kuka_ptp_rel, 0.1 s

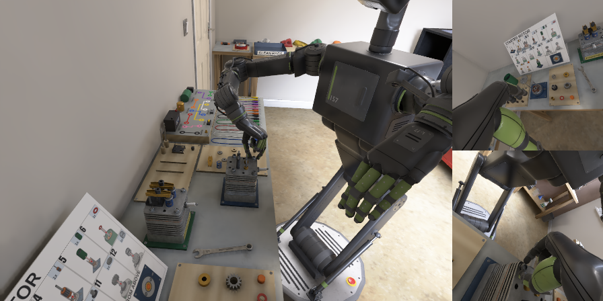R joints 71 44 -79 106 114 -76 -94, 368 -91 130, 14 22 -97, -82 58 1, 5, tips 15 34 124, 16 63 125, 7 44 64, -10 42 56, -22 42 51. L joints 54 71 -16 123 76 -102 37, 405 344 339, 0 0 -100, -100 0 0, 96, tips 15 12 123, 21 -106 124, 4 -106 125, -13 -107 122, -28 -104 102. Torso joints 445. Base. Camera 780 530 652, -36 -74 -56, -90 43 2

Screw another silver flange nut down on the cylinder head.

R: PTP_REL {A1 0.10, A2 -0.96, A3 0.04, A4 -1.08, A5 0.34, A6 -1.87, A7 -2.29}
R: GRIP(5.7)
L: PTP_REL {A1 0.01, A2 0.04, A3 0.05, A4 0.11, A5 0.06, A6 -0.04, A7 0.08}
